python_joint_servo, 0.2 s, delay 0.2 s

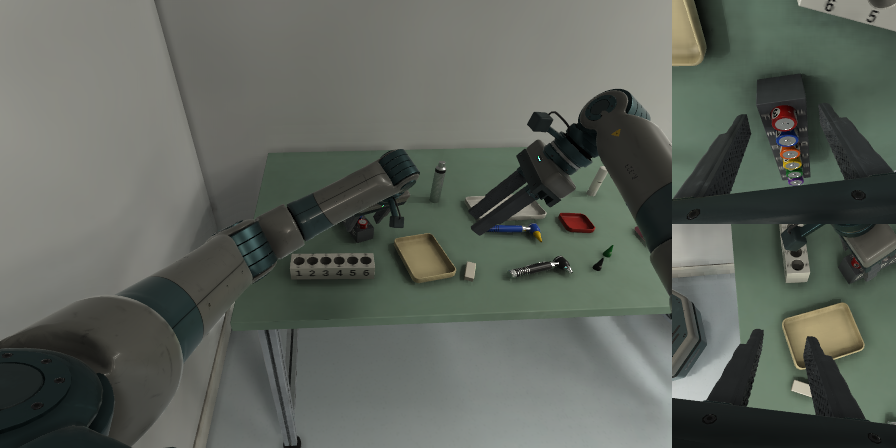R joints 80 -6 -44 35 -102 98 -74, 738 114 209, -22 52 -83, 93 36 -1, 44. L joints 56 29 -47 75 24 -100 80, 782 391 53, 28 41 -87, -83 56 0, 74. Torso joints 758. Camera 130 49 635, 65 43 -63, 55 -84 0
right.servo_j([1.388, -0.111, -0.766, 0.614, -1.779, 1.714, -1.283])
right.gripper.move(0.044)
left.servo_j([0.986, 0.508, -0.815, 1.314, 0.416, -1.745, 1.401])
left.gripper.move(0.074)
torso.move(0.758)

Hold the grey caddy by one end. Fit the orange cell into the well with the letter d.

right.servo_j([1.388, -0.111, -0.767, 0.611, -1.779, 1.713, -1.284])
left.servo_j([1.047, 0.511, -0.810, 1.437, 0.459, -1.909, 1.430])
